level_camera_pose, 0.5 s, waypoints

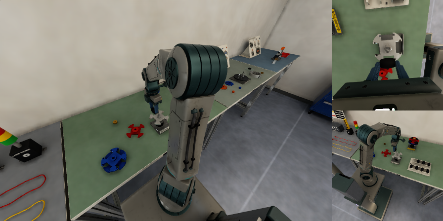R -75 464 509, 0 100 1, 60 1 -80, 43. Base. Camera 634, 0 68 73, 100 0 0
R481616377500600501560501420043 B500500500

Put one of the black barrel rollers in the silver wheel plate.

R478629374500600501560501420030
